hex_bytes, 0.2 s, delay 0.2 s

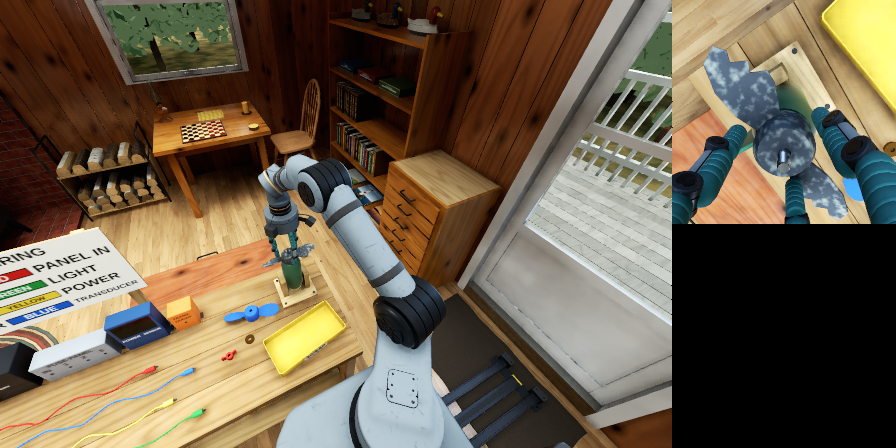R -163 702 599, 0 100 0, 59 0 -81, 66. Camera 927, 0 69 73, 100 0 0

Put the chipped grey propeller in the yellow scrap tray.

7FF800800800800800A41
